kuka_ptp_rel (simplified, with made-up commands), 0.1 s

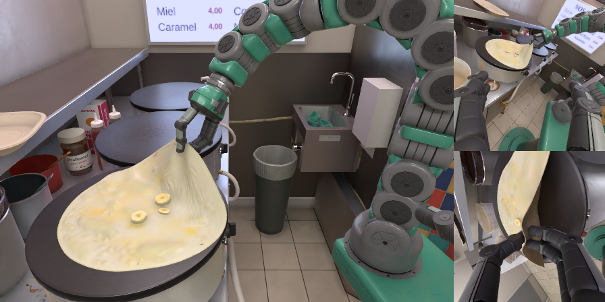R joints 46 -1 -8 27 58 24 89, 530 -350 1154, 58 31 -76, -67 -35 -65, 0, tips 0 -9 145, 12 6 139, -12 1 138. L joints 19 -3 26 29 21 25 21, 408 112 1255, 22 -92 -33, -87 -34 37, 126, tips 0 75 145, 12 -74 147, -12 -74 147. Camera 573 250 1466, -20 -86 -47, -97 23 0

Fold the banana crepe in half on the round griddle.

R: PTP_REL {A1 -0.71, A2 0.43, A3 -1.25, A4 -1.19, A5 0.72, A6 0.46, A7 3.68}
